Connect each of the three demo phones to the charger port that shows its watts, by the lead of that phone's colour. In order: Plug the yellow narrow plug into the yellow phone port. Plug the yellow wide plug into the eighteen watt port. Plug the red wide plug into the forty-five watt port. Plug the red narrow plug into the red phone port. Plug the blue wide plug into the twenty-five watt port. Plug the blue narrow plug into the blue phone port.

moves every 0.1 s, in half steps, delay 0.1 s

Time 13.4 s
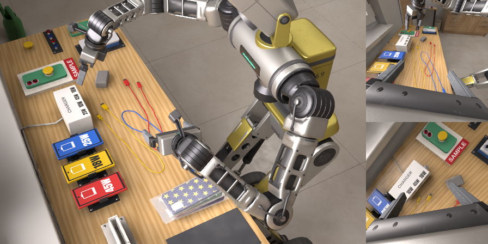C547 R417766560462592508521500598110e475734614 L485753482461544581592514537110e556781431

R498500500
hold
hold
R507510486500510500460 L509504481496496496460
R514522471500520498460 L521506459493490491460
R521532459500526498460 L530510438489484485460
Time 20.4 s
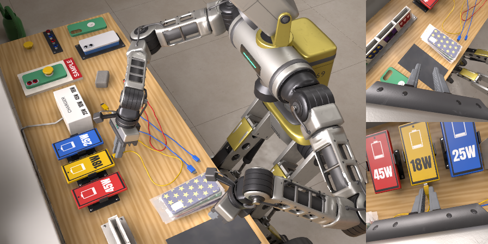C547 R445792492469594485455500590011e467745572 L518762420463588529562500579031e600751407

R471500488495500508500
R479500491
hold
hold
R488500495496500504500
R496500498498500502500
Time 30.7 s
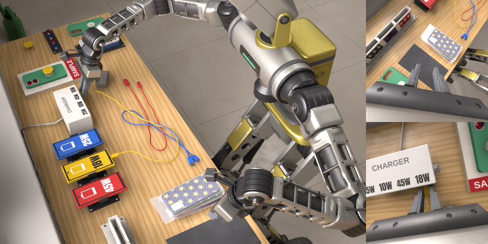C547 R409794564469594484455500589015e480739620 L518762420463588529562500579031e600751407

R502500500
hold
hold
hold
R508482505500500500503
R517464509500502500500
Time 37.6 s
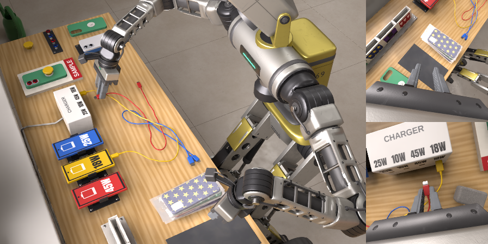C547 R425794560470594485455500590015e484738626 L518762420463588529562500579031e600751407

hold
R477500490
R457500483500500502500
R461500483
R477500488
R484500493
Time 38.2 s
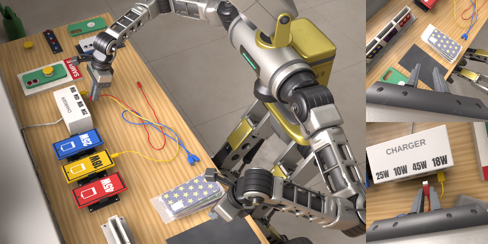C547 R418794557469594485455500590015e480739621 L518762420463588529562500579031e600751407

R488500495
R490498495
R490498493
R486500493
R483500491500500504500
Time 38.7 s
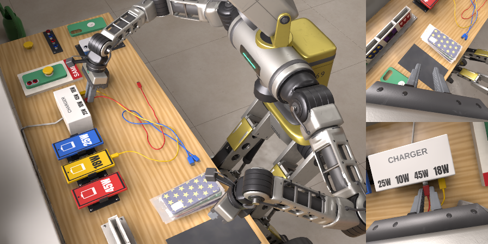C547 R415794555470594485456500590015e478740618 L518762420463588529562500579031e600751407

R477500488498500506500
R473500486
R477500488498500506500
R479500491
hold
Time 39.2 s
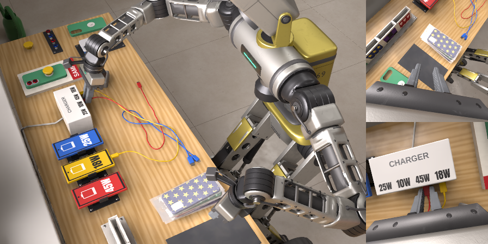C547 R413794555470594485455499589015e477740616 L518762420463588529562500579031e600751407

R479500489495500508500
R479500491
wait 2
R488500493498500506500
R496500498498500502500
R500500500
R502500500
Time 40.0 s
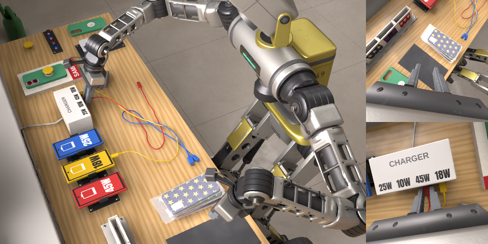C547 R413794555470594485455500589015e478740617 L518762420463588529562500579031e600751407

R502500500
R502500500500500500500
hold
hold
R502500500500500498514
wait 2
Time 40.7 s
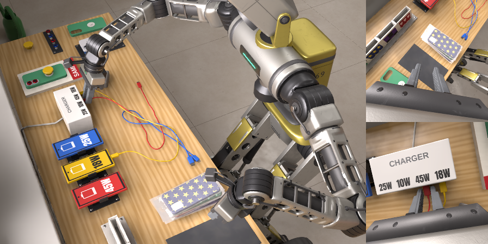C547 R414794555470594484455500589029e478740617 L518762420463588529562500579031e600751407

hold
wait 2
R510482505500500500503
R521464510500502500500
R529464514500514502500
R531476516500526500500
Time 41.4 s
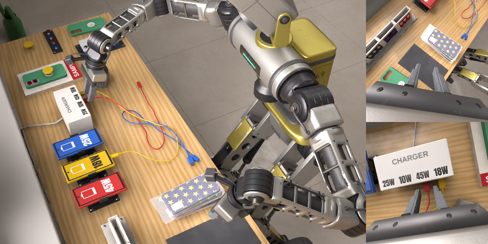C547 R417789556469594485457500590032e480738621 L518762420463588529562500579031e600751407

R537484519500538500500
R545488521500548500500
R548494523500552500500
R550496524500554500500
R552498524500554498500
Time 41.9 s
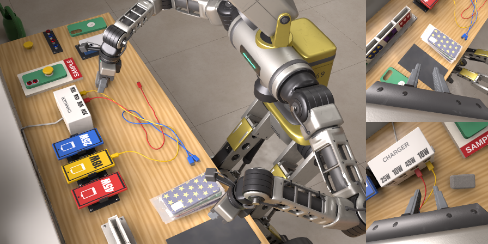C547 R427785561465594497492500600032e483737625 L518762420463588529562500579031e600751407

R552500526500554498500
R552502526500554500500
R552502524500554500500
R552502524500554498500e502496502
R552504524500554498500e504496506
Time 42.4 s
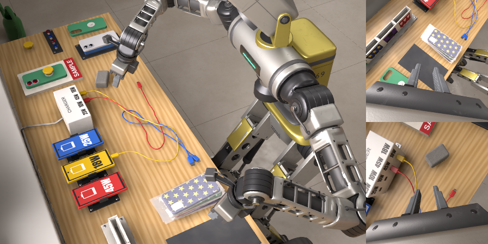C547 R442785568468594514542501591032e485737627 L518762420463588529562500579031e600751407

R552510526500554500500e506502504
R550518528500554500500e508504507
R542526527500552500500
R530532526500550500500
R517536521500542498500
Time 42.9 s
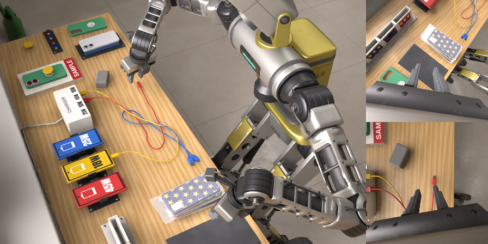C547 R456789575479594528581501558032e487737629 L518763420463588529562500579031e600751407

R507536517500532498500
R501530510500516500500
R497524508
R496514506500500500500
hold
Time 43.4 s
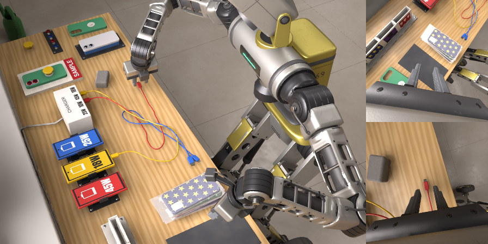C547 R458798579487594532593500537032e488740630 L518762420463588529562500579031e600751407

hold
hold
R500508502
R498516506
R495518508
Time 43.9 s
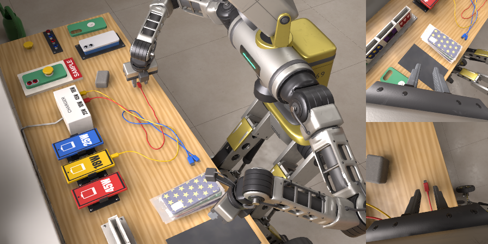C547 R457800580487594532593500537032e488740630 L518762420463588529562500579031e600751407

R498514506
R500508502
hold
hold
R500500500500498500468
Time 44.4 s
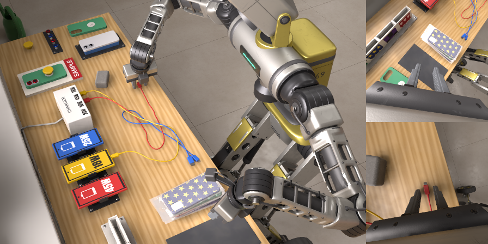C547 R457802581487594532593500537032e489740631 L518762420463588529562500579031e600751407

hold
hold
hold
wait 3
R500478500500496500500
R498454496500490500500
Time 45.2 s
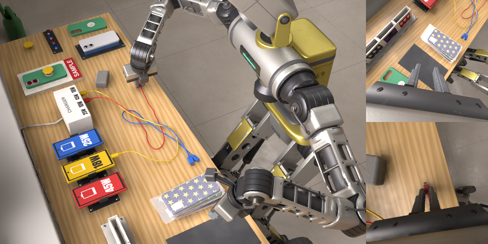C547 R457801581487594532593500538011e489740631 L518762420463588529562500579031e600751407

R499440480500480500500
R503434462500470500500
R504448438500464500500
R506470418500464500500
R508488410500464498500e450504438
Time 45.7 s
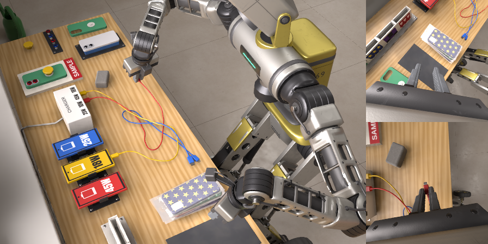C547 R457787570479594527580500560011e485738627 L518762420463588529562500579031e600751407

R508496408500462498500e450486436
R508498408500464500500e453480431
R508500408500464500500e457476429
R508502408498464500500e465486427
R508500408498464500500e473500430
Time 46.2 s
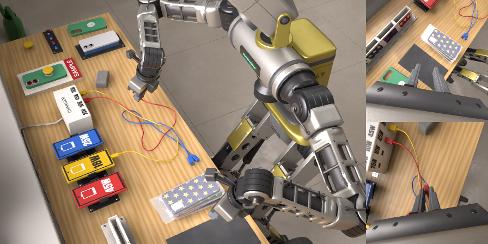C547 R460785545471594519554499584011e472735608 L518763420463588529562500579031e600751407

R510500409500462500500e477504426
R510502409500462500500e481502425
R509500406498464500500
R511498407498464500500
R510500409498464500500
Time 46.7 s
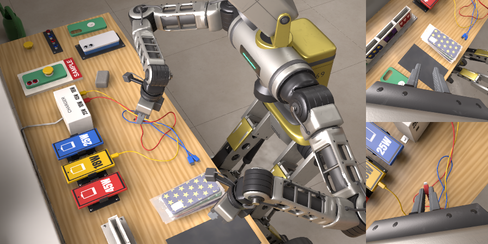C547 R462785519467594508521500598011e466736587 L518762420463588529562500579031e600751407

R510502409500464500500
R510500409500464500500
R511500407498462500500
R511502407498462500500
R510504409498464500500
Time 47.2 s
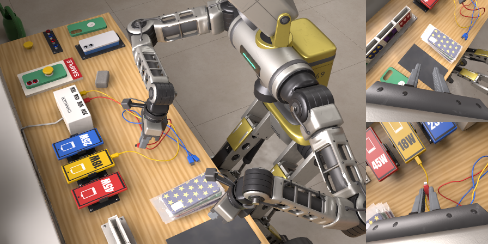C547 R465786493467594496486499599011e466735567 L518762420463588529562500579031e600751407

R504512414498464500500
R497524424498466500500
R486530449500476500500
R476528474500486502500
R477518488498492500500
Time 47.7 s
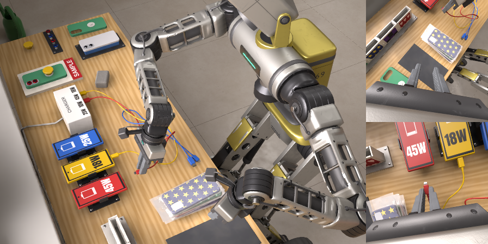C547 R464791474469594487458499591011e470737553 L518762420463588529562500579031e600751407

R482508493
R488502497
hold
hold
hold
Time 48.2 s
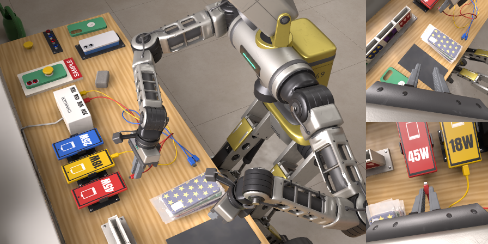C547 R461793472470594485456500590011e470738552 L518762420463588529562500579031e600751407

R492498495500500502500
R483496489
R483496489
R488498493
R490500495
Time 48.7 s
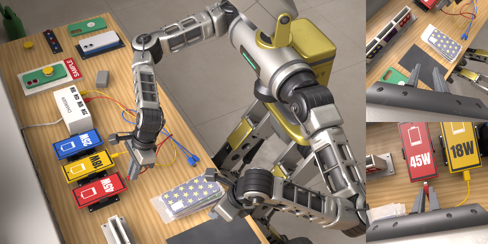C547 R458792470469594485456500590011e470737551 L518762420463588529562500579031e600751407

R490500495
R488500493498500502500
R482500493498500504500
R479500490498500506500
R475498488
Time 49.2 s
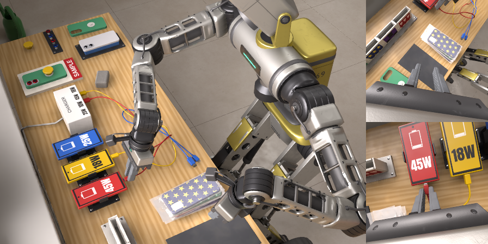C547 R456792469469594485456500590011e471737550 L518762420463588529562500579031e600751407

R479498490
hold
hold
R488500495
R496500500496502502500
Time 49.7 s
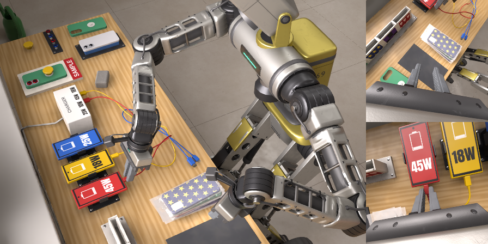C547 R456792469469594486456499590011e471737549 L518762420463588529562500579031e600751407

R500500500
R504500502
R504500502500500500500
hold
hold
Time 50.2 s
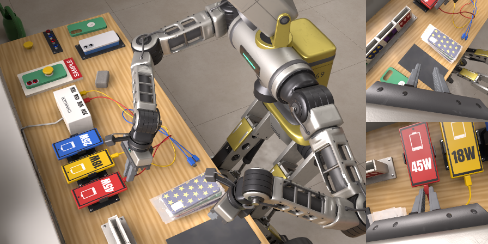C547 R456792469469594484456500590011e471737550 L518763420463588529562500579031e600751407

R504500502502500500518
hold
hold
hold
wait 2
R510482505500500500496
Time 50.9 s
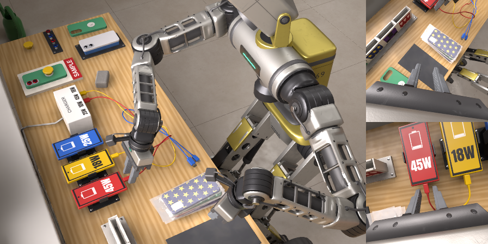C547 R456792470469594485456499590029e471737550 L518762420463588529562500579031e600751407

R521466510500498498500
R527468514502488498500
R531482514504476498500
R537490515506464498500
R541492517508454499500
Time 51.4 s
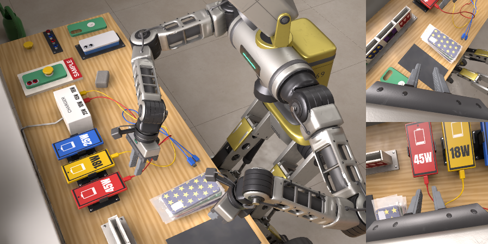C547 R463786473472594483444498583025e469734554 L518762420463588529562500579031e600751407

R543494519510450499500
R543498521510450497500
R545500521510448497500
R545500521510448497500
R545500519510448497500
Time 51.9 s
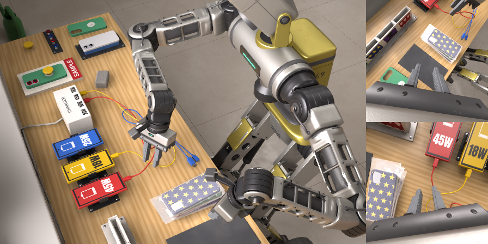C547 R474785478481596481414494551025e467733558 L518762420463588529562500579031e600751407

R545500521510448497500
R547500521510448497500e498488506
R547502521508448499500
R545502521508448499500
R543504523510448497500
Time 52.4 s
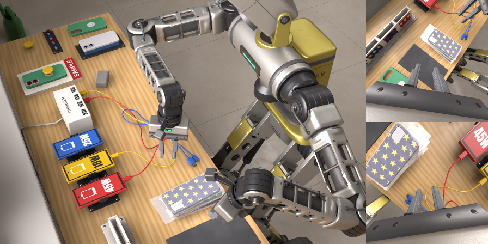C547 R487785483493598483400493503025e467731561 L518762420463588529562500579031e600751407

R543506523510450497500
R543510521510450497500
R539518519510450497500
R535524516508452499500
R525526512506462498500
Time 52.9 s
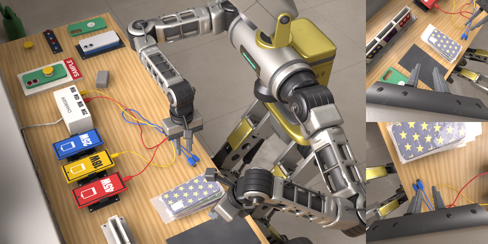C547 R498788489502600491411497455025e467731560 L518762420463588529562500579031e600751407

R514528507506472498500
R504528502504484498500
R500526498
hold
R502504500
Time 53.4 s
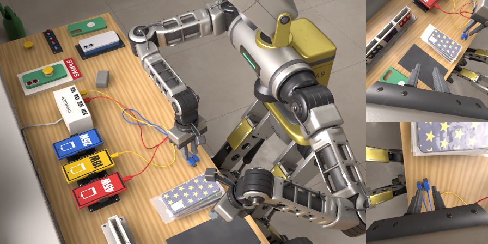C547 R502795491504600496424501436025e468735558 L518762420463588529562500579031e600751407

hold
hold
R500514500
R500526500498500502500
R500524500
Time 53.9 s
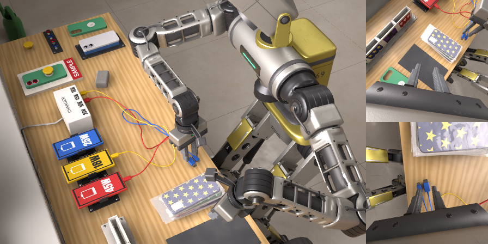C547 R502797491504600496423501436025e468736558 L518762420463588529562500579031e600751407

R500516500
R500510500
hold
hold
R500498500500500500475
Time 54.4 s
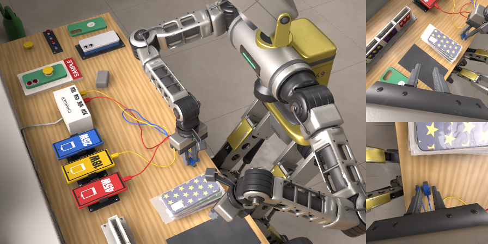C547 R502801491504600495423499436025e468738558 L518762420463588529562500579031e600751407

hold
R500500500
hold
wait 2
R500480500500506500500
R498458500498512500500
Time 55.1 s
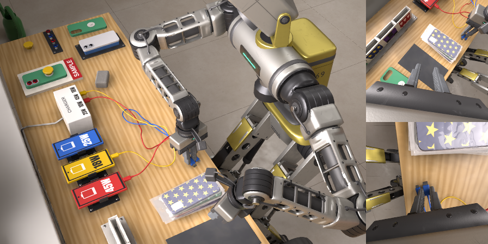C547 R502801491504600495423500436015e468738558 L518762420463588529562500579031e600751407

R494440504496522502500
R485434511494534502500
R466438528492544501500
R445448546492548501500
R432468557492550501500
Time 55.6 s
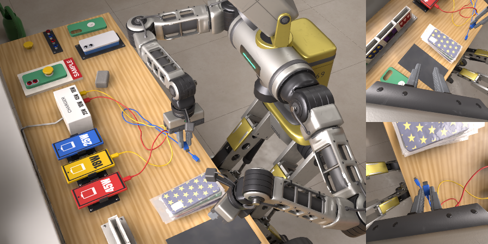C547 R496784496500599489407495462015e466731565 L518762420463588529562500579031e600751407

R427488563492552501500
R427498565492552501500
R425500565492550503500
R425500567492550503500
R423500567492550501500
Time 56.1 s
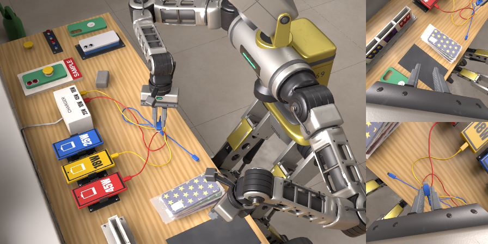C547 R476781513491598482401493512015e466729591 L518762420463588529562500579031e600751407

R425500567492550501500
R425500567492552503500e529492574
R425500567490552503500
R423500567492550503500
R423506565492550501500
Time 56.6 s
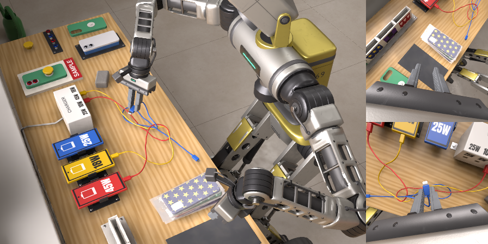C547 R455781532479596481419494558015e474729613 L518762420463588529562500579031e600751407

R426516561492550501500
R437534544492546503500
R452548523492542503500
R466548504496530502500
R474536494498518502500
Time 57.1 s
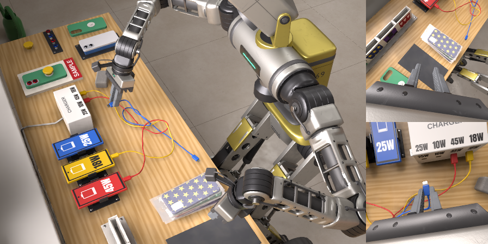C547 R438790544470594484451499587015e479732621 L518762420463588529562500579031e600751407

R481520491
R485508491
R490502493500500500500
hold
hold
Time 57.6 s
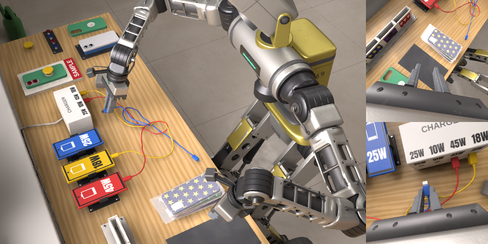C547 R433794542469594485456500590015e477735617 L518762420463588529562500579031e600751407

hold
R479500490
R459500481
R465500482498500500500
R477498488
R484498493
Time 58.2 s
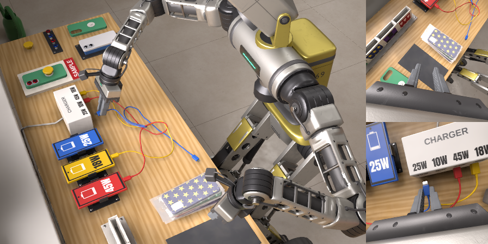C547 R427794539469594485456500590015e474735612 L518762420463588529562500579031e600751407

R488500493
R490500495
R490500495
R486500493500498502500e495492492
R481498491498498504500
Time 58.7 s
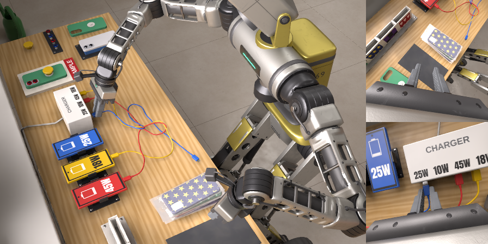C547 R424794537469594485456500590015e473735610 L518762420463588529562500579031e600751407

R477498488498500506500
R473498486
R477498488
R479498491495500508500
hold
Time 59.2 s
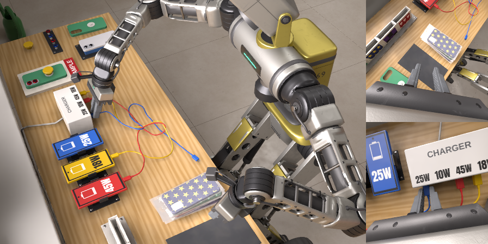C547 R422794537469594485456500590015e472735608 L518762420463588529562500579031e600751407

hold
R488498495498500504500
R496498500498500502500
R500498500
R502498500500500502500
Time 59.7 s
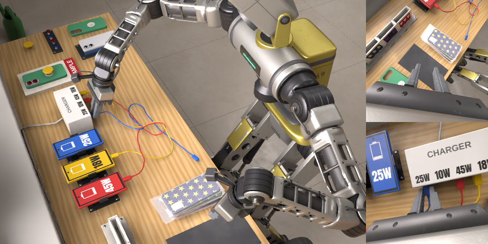C547 R422794537469594485456500590015e472735609 L518762420463588529562500579031e600751407

R502498500
R502498500500500500500
hold
hold
R504498502500500500514
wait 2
